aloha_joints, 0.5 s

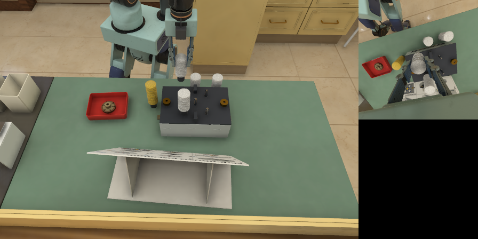R joints 9 20 80 118 -23 61 61, 219 329 236, 0 0 -100, -36 93 0, 39. Torso joints 348. Camera 838 583 858, -51 -22 -83, -39 92 0
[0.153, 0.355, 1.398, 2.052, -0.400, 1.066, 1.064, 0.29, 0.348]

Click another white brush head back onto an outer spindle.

[-0.273, 0.611, 1.094, 1.650, -0.572, 1.235, 1.115, 0.20, 0.349]
